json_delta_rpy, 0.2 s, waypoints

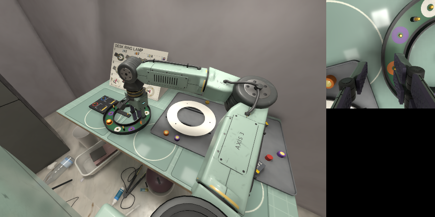R 528 324 86, 1 1 -100, 26 97 1, 38. Base. Head 28 43. Camera 229 40 521, 64 35 -68, 47 -88 0

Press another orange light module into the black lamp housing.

{"arm": {"position": {"x": 16.2, "y": -59.5, "z": -1.0}, "rotation": {"roll": -0.7, "pitch": 0.2, "yaw": 7.0}}, "base": {"forward": -0.1, "left": 0.0, "turn_left": 0.0}}
